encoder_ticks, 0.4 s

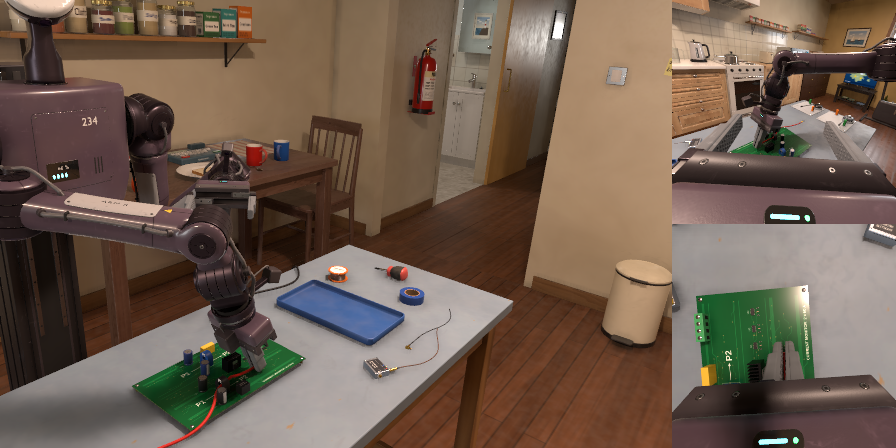R joints 83 8 -90 46 -69 12 -137, 624 4 27, 3 37 -93, 100 -8 0, 4. L joints -9 5 25 141 -75 -9 -135, 433 108 239, 66 -75 -7, -75 -66 1, 110. Torso joints 667. Base. Camera 1176 -612 590, -51 79 -34, 83 56 5
2987,2139,1019,2570,1262,2180,492,4,1944,2105,2336,3647,1193,1950,515,110,667,0,0,2048

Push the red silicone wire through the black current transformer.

2991,2116,1009,2545,1260,2181,492,0,1944,2105,2336,3647,1193,1951,515,110,667,0,0,2048
